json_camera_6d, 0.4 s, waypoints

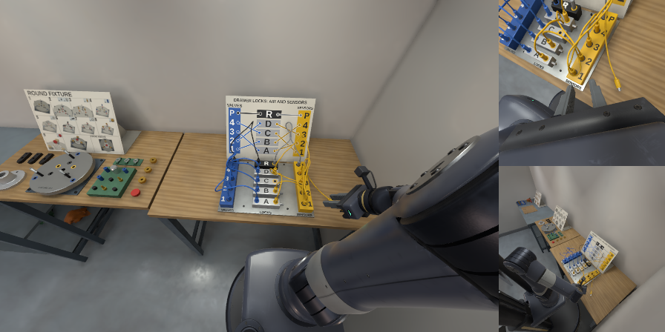R 278 118 583, -36 17 92, 78 -48 40, 30. Base. Camera 662, 0 -63 -78
{"arm": {"position": [0.278, 0.118, 0.583], "rotation": [-0.508, -0.860, -0.044, 0.782, -0.482, 0.396], "gripper": 0.030}, "base": [0.000, 0.000, 0.000]}

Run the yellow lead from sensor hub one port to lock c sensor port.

{"arm": {"position": [0.319, 0.094, 0.596], "rotation": [-0.621, -0.673, 0.403, 0.781, -0.482, 0.398], "gripper": 0.030}, "base": [0.000, 0.000, 0.000]}
